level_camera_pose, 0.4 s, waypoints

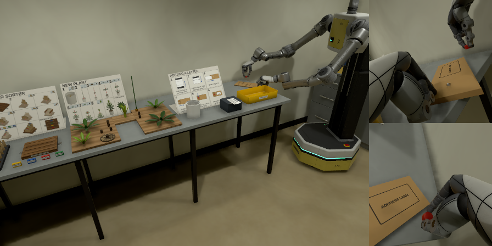R 550 705 2219, 1 100 -3, -100 1 10, 7, tips 16 34 135, 16 68 136, 7 48 70, -11 46 62. L 623 749 2046, -45 82 36, 83 53 -18, 0, tips 23 -48 87, 18 -54 135, 7 -47 80, -11 -43 71. Base. Camera 1530, -2 47 88, 100 5 0
R638676805501600497400501510007t500500500i500500500m500500500r500500500 L656687761455582536583553482000t500500500i500500500m500500500r500500500 B500500500

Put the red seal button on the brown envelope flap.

R642677785501600497400501502000t501508498i501491498 Lt500500501i499496501m500500501
